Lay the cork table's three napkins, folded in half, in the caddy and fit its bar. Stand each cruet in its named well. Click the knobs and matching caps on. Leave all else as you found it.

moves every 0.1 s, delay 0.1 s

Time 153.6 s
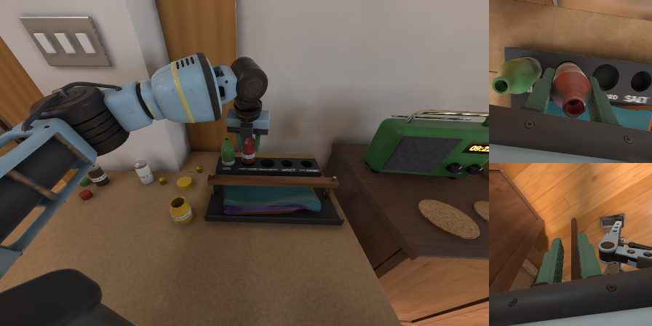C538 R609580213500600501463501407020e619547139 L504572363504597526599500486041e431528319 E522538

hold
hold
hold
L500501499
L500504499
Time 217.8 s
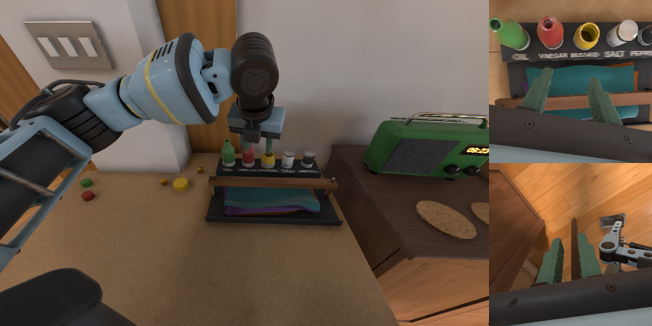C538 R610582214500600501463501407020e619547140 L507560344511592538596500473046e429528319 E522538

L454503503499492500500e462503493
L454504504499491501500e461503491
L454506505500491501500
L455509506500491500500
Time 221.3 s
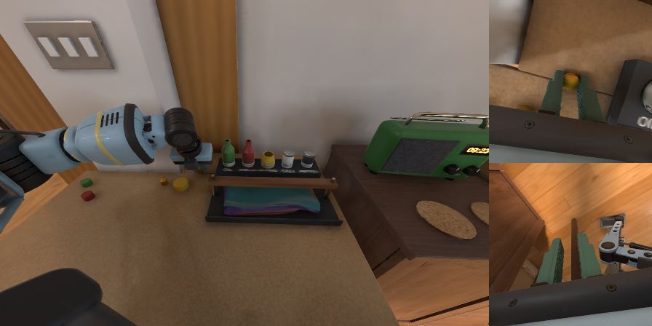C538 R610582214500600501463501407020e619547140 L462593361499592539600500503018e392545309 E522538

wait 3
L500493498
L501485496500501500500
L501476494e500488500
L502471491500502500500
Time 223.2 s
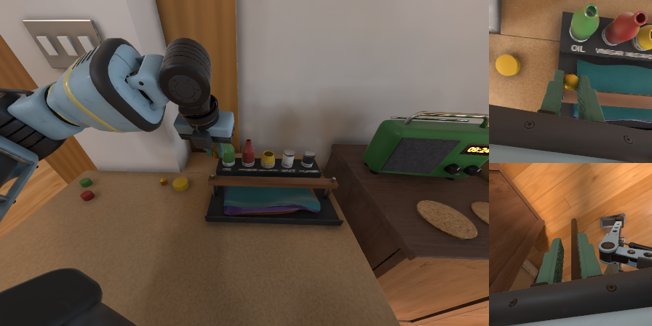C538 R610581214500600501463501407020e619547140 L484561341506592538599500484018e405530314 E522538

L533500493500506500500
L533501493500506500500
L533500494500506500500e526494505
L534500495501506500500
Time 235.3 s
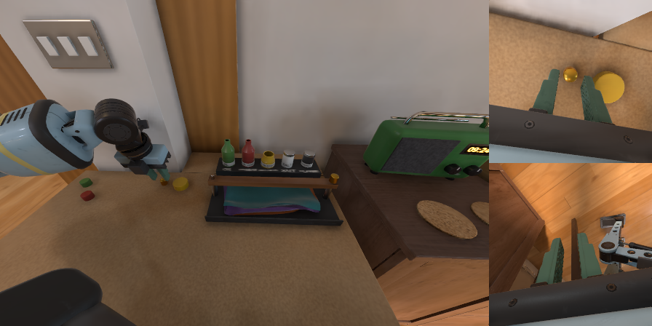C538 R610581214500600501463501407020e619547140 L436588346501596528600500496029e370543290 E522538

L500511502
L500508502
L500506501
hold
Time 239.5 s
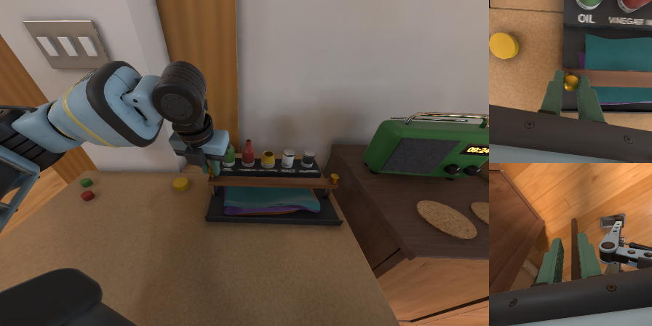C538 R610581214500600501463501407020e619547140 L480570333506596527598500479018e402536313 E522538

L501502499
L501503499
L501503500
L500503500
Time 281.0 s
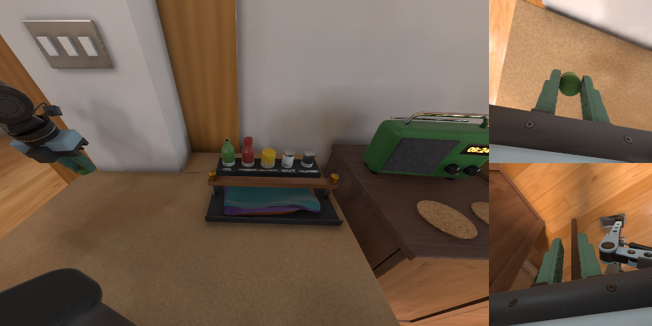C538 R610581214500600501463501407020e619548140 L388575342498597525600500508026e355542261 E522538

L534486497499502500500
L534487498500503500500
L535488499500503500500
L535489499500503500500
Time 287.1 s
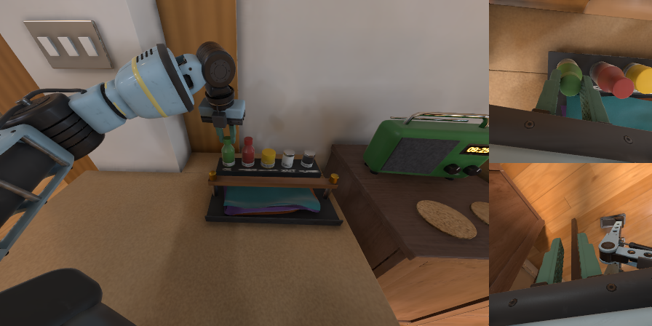C538 R610581214500600501463501407020e619548140 L488565364505597524598499483026e418532318 E522538

L500509501
L500510501
L500511501
L500512501
hold
L500512501499500501500
hold
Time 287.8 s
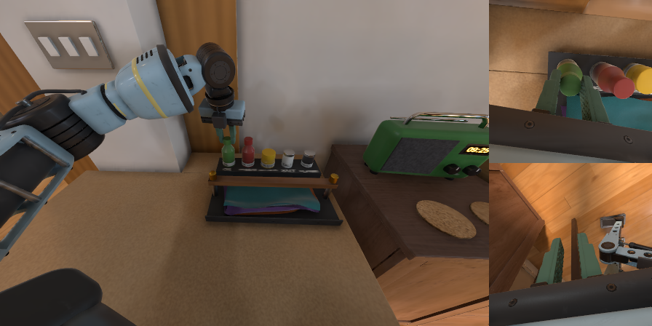C538 R610581214500600501463501407020e619548140 L488565364505597525598499483026e418532318 E522538

hold
L500509501
L500505500
L500501500
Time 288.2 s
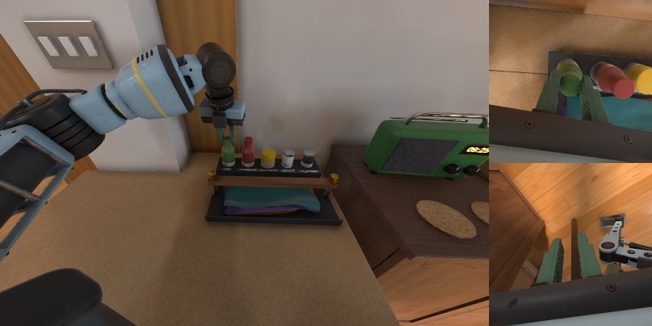C538 R610581214500600501463501407020e619548140 L488565364504597524598500483026e418532318 E522538

L500498500
L500497500
hold
hold
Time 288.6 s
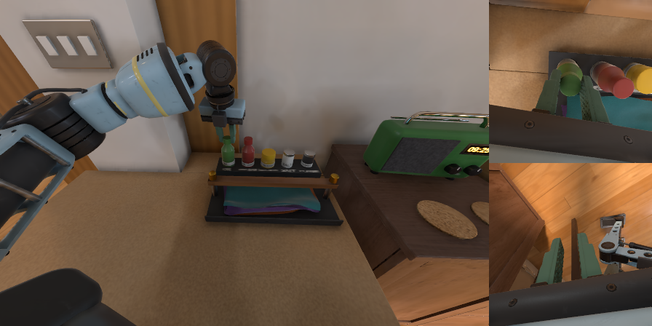C538 R610581214500600501463501407020e619548140 L487565364504597524598500483026e419532318 E522538

hold
hold
L500501500
L500503500
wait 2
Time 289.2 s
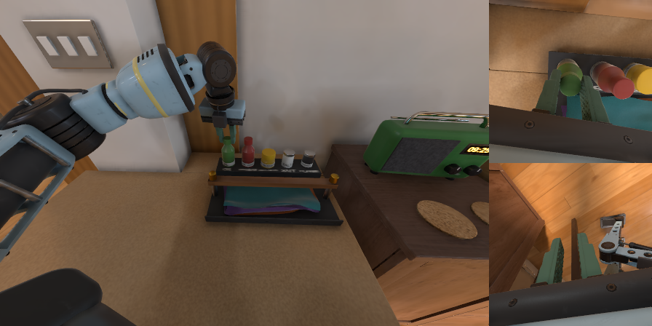C538 R610581214500600501463501407020e619548140 L488565364504597524598500482026e419532318 E522538

L500500500500500500514
hold
hold
hold
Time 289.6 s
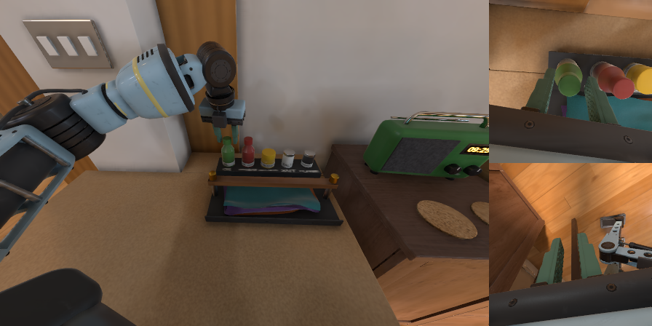C538 R610581214500600501463501407020e619548140 L488565364504597524598500482040e418532318 E522538

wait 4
L499494498
L499487496
L499483495
L500485495
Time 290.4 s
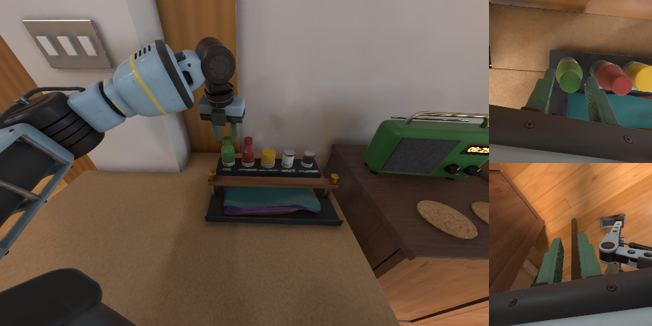C538 R610581214500600501463501407020e619548140 L487562363504597524598500482040e418531318 E522538

L500491497
hold
hold
hold
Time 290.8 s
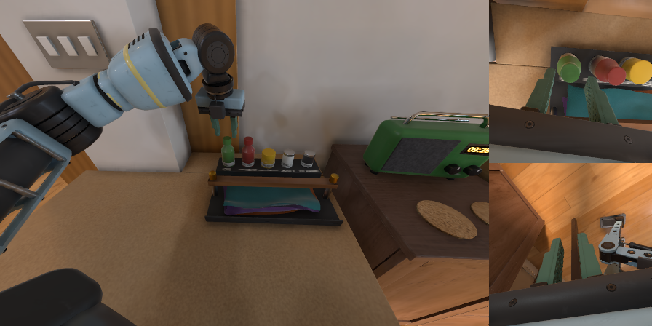C538 R610581214500600501463501407020e619548140 L487558362504597524598500482040e419529318 E522538

R500500500500500500540 L496498493501500500540
R500500500500500500540 L492495485502500500540
R500500500500500500540 L487492477503499499540e478495494
R500500500500500500540 L483492471503498499540
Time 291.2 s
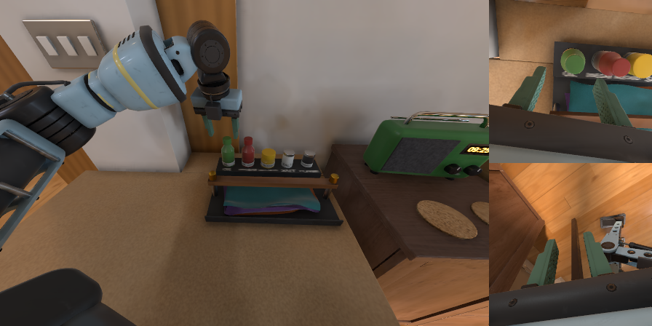C538 R610581214500600501463501407041e619548140 L485557358504597526598500483070e416529317 E522538

R500500500500500500540 L479494469503498500533
R500500500500500500540 L477498469503499500500
R500500500500500500533 L475500470503499500500
L473500471502498500500
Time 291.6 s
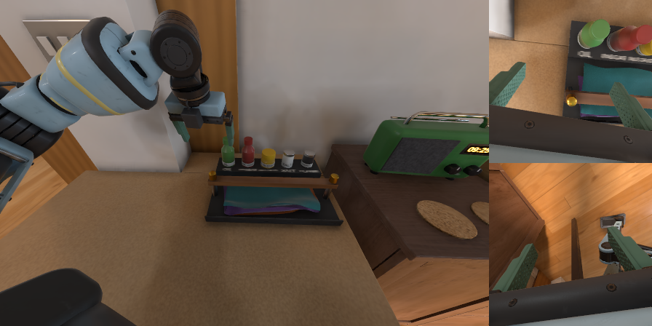C538 R610581214500600501463501407099e619548140 L476555344505595531599500485110e404528313 E522538

L473500472502498499500
L472500472e469500482
L471500473501499500500
L470500475502498500500
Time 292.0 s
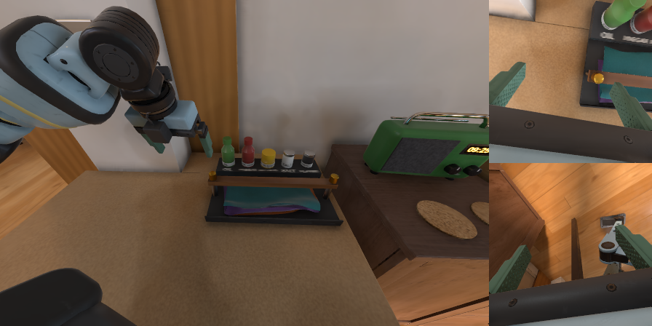C538 R610581214500600501463501407110e619548140 L464555332505594535599500487110e391530307 E522538

L469501476501498500500
L468500478501498500500
L471500481
L476500484500499500500
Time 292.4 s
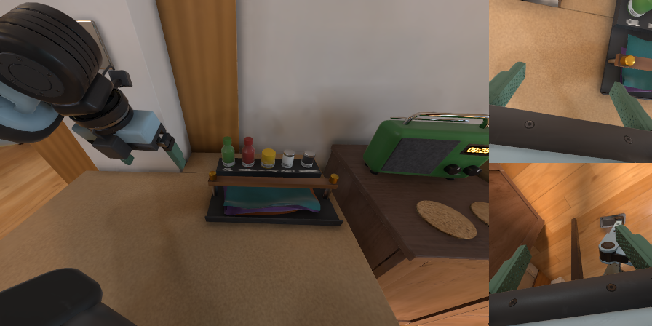C538 R610581214500600501463501407110e619548140 L451555322504593537599500490110e378532297 E522538

L483500489
L488500493500499501500
hold
hold
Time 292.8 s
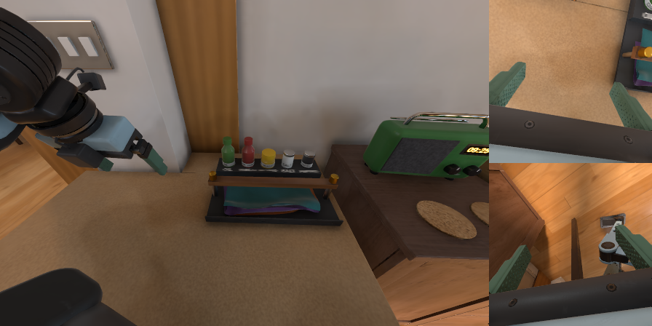C538 R610581214500600501463501407110e619548140 L444555318503593538600500491110e371533290 E522538

hold
hold
L499500500
hold
hold
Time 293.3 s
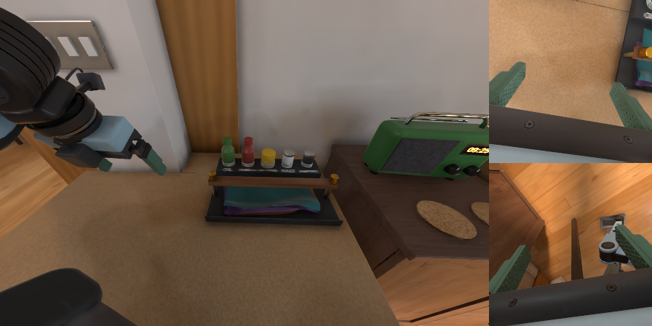C538 R610581214500600501463501407110e619548140 L444555318503593538600500491110e371534290 E522538

hold
hold
hold
hold
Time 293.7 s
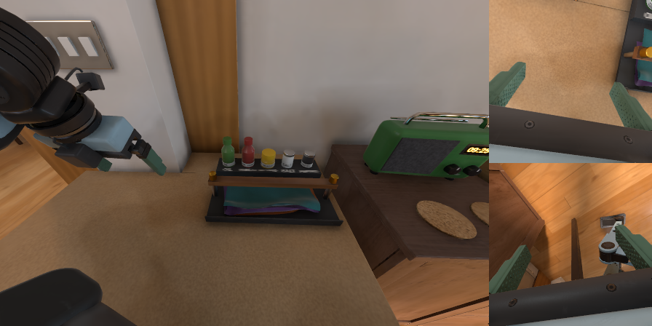C538 R610581214500600501463501407110e619548140 L444555318503593537600500491110e371534290 E522538

hold
hold
hold
hold
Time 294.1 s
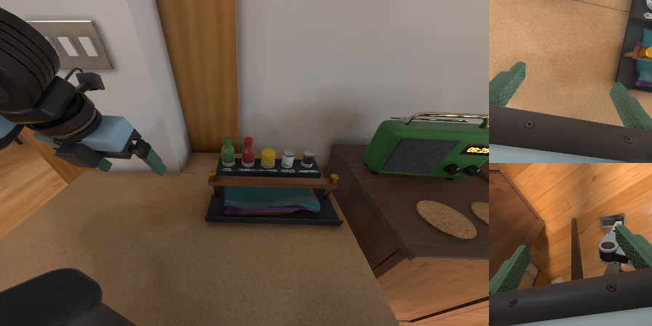C538 R610581214500600501463501407110e619548140 L444555318503593537600500491110e371534290 E522538

done
